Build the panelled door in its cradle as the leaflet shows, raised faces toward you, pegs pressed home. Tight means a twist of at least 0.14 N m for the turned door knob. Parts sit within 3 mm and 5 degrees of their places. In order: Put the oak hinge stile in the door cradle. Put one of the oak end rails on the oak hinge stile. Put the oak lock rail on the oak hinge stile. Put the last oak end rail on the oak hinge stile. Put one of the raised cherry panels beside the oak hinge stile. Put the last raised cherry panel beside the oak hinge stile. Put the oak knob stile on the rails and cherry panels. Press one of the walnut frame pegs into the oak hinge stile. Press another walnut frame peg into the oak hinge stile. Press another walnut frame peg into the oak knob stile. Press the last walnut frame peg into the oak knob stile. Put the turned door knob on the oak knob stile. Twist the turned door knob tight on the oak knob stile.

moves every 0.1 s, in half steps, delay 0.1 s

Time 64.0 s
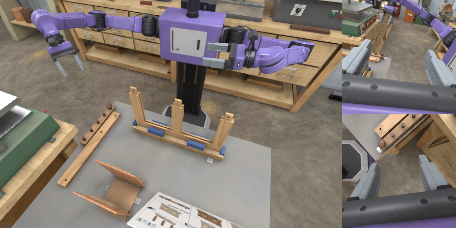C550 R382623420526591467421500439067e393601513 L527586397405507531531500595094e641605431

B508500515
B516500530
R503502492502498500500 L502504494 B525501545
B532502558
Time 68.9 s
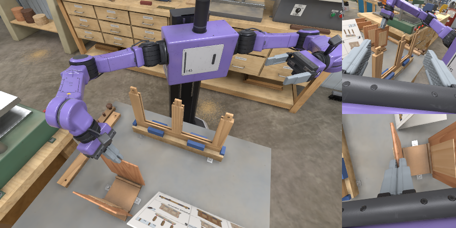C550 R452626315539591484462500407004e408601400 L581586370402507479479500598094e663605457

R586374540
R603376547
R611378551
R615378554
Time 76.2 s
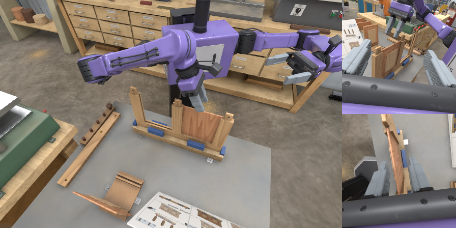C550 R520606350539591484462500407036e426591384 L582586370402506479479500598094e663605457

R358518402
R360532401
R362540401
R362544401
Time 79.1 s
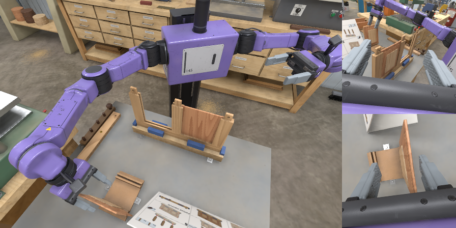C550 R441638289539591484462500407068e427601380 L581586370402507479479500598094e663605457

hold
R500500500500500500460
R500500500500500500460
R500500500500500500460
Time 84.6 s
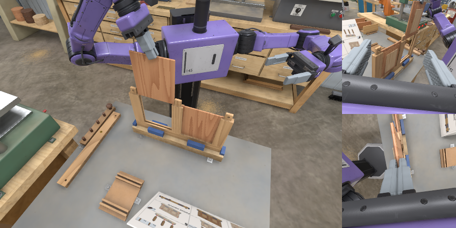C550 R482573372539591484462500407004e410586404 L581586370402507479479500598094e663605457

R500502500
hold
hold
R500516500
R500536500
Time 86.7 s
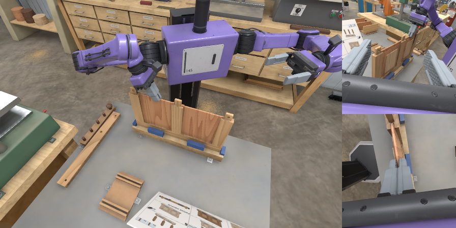C550 R482619372539591484462500407004e399609422 L581586370402507479479500598094e663605457

hold
hold
hold
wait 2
R495486508500500500522
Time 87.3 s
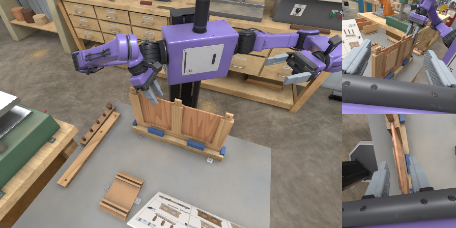C550 R482620372539591484462500407036e399609422 L581586370402507479479500598094e663605457

R489468515
R480440529
R474420536
R476422536
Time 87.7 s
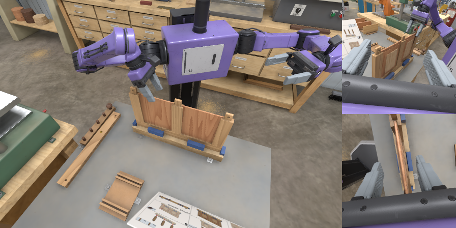C550 R480614374539591484462500407058e399609422 L581586370402507479479500598094e663605457

R480436531
R489462519
hold
hold
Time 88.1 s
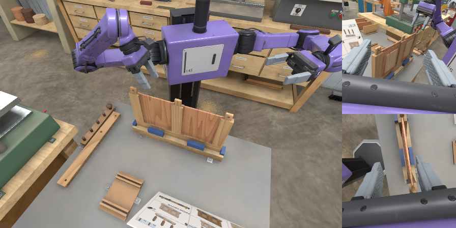C550 R477604379539591484462500407058e399607421 L581586370402507479479500598094e663605457

hold
hold
B498500496
B491500486
B480501471
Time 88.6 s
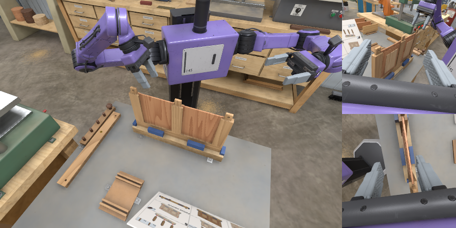C550 R476604380539591484461500408058e399607422 L581586370402506480480500598094e663605457

R496498506 B469501459
L491496509 B460501452
R497496510 B454501444
B451502435
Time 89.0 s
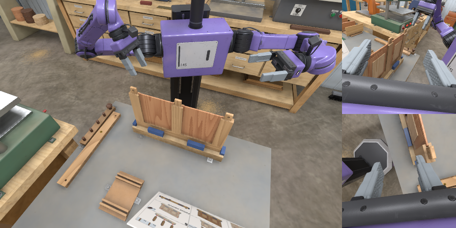C550 R461604402536591478449500414058e393607450 L563586376400507495495500600094e659605451

B450502431
R498500500 B452502433
B456501439
B463501447
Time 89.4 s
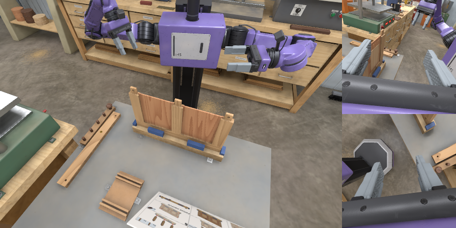C550 R448604437531591471432500426058e390607497 L542586391401507515515500599094e651605445

B472500459
B482500474
R503502492 L503502492
R503502490
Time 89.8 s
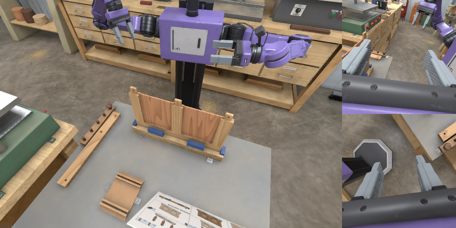C550 R444604456528590468425500434058e393607526 L533586401403507525525500597094e645605442

hold
hold
hold
L500498504
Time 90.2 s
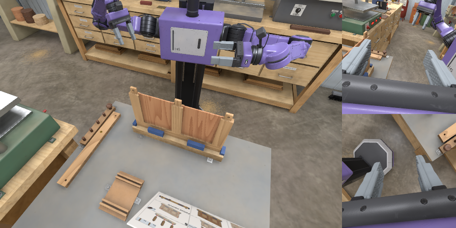C550 R444604454528591468425500434058e393607526 L534586400403507525525500597094e645605442

hold
hold
hold
hold
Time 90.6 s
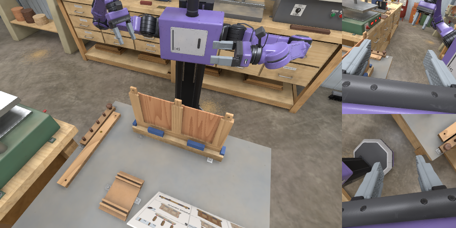C550 R444604455528591468425500434058e393607527 L533586400403507525525500597094e645605442

R498502498
R489514477498508500500
R477530450498516500500
R462552413496530500500
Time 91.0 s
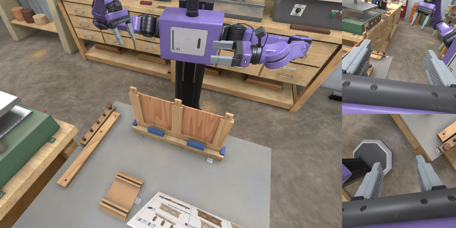C550 R443605453527590467424499435058e393607527 L533586400403507525525500597094e645605442

R448568382496540500500
R439580362494546500500
R433586355492550499500
R432588353492550499500
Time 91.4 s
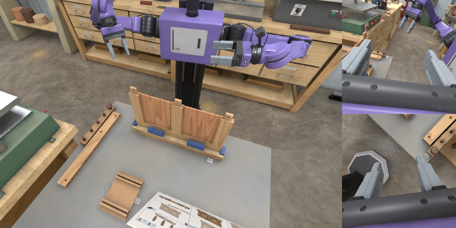C550 R435615435520590461412499453058e393607524 L533586400403507525525500597094e645605442

R432588353492550499500
R434588353492550499500
R434588353490550499500
R432588353490552499500
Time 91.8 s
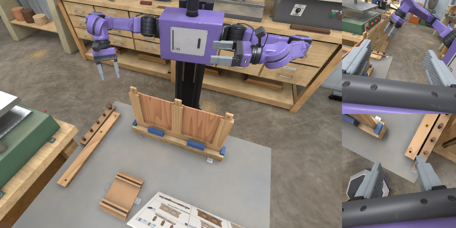C550 R422631408507588453402499482058e392603511 L533586400403507525525500597094e645605442

R431588355490552501500e509500400
R431588355492550501500
R433588355492550501500
R431588355490550499500
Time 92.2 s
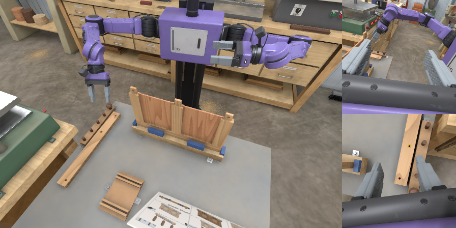C550 R412644388495587450400498507058e393603498 L533586400403507525525500597094e645605442

R433584359490550499500
R444572378492542501500
R456556405494534502500
R474534442494522502500
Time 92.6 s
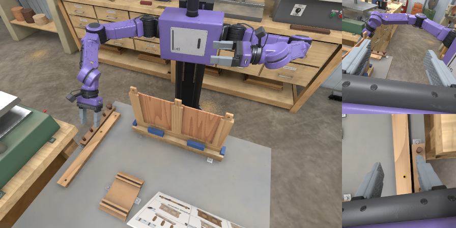C550 R402657366483585450405500532058e399605479 L533586400403507525525500597094e645605442

R486516471
hold
hold
R500500500
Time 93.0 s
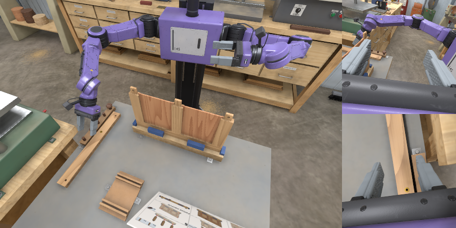C550 R400660361479584450408500539058e402607472 L533586400403507525525500597094e645605442

hold
R498508496
R495520488
R490542475
R485562461
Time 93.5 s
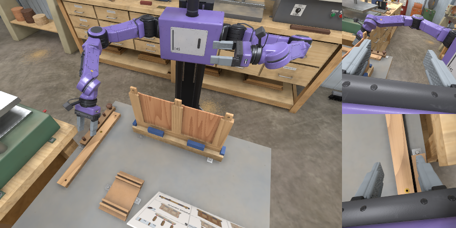C550 R399662360479584450408500539058e403608470 L533586400403507525525500597094e645605442

R481580451
R480588445
R481584449
R483574455
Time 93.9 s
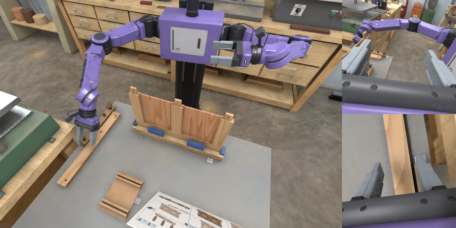C550 R396672353479584450408500539058e408613464 L533586400403507525525500597094e645605442

R486556465
R490538475
R493522485
hold
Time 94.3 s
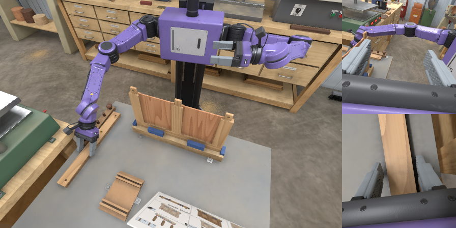C550 R394683347479584450408500539058e416619456 L533586400403507525525500597094e645605442

hold
R500500500
hold
hold
R500500500500500500460
